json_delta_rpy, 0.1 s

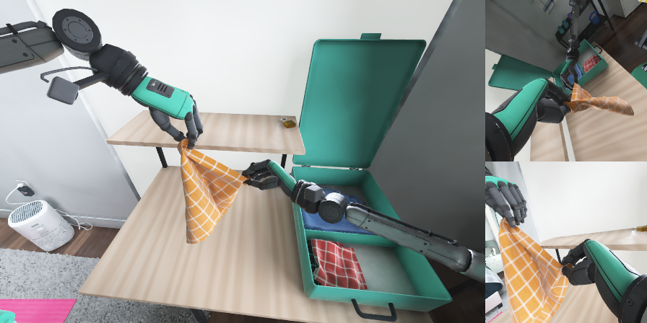R 456 43 319, 2 90 -43, 86 20 47, 0, tips 13 48 121, 22 54 125, 4 56 125, -12 50 122, -28 53 110. L 424 173 454, 20 1 -98, -8 100 -1, 0, tips 14 -51 120, 21 -58 126, 4 -51 123, -12 -51 122, -27 -52 109. Base. Head 6 37. Camera 98 10 675, 77 8 -63, 11 -99 0

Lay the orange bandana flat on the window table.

{"right": {"position": {"x": 0.0, "y": -0.7, "z": -0.1}, "rotation": {"roll": -0.2, "pitch": 0.0, "yaw": 0.1}}, "left": {"position": {"x": -0.2, "y": -0.1, "z": -0.3}, "rotation": {"roll": 0.0, "pitch": 0.0, "yaw": 0.4}}}
